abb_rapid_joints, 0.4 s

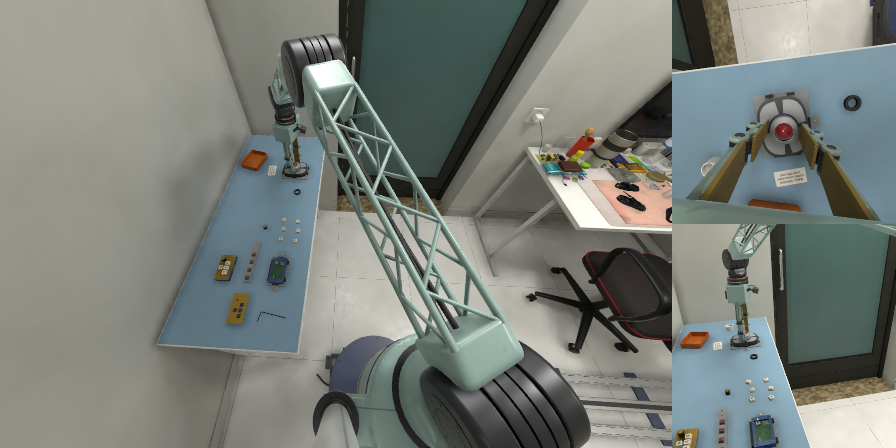R joints -27 71 54 0 55 133, 951 478 56, 0 0 -100, -97 26 0, 62. Torso joints 228. Camera 51 214 845, 56 3 -83, 5 -100 0
MoveAbsJ [-27.4,70.7,54.5,0.1,54.9,132.5], vmax, fine, tool0;
g_MoveTo 61.7;
Set_torso [227.9];

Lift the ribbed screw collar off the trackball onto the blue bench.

MoveAbsJ [-27.4,70.7,54.6,0.2,54.8,165.0], vmax, fine, tool0;
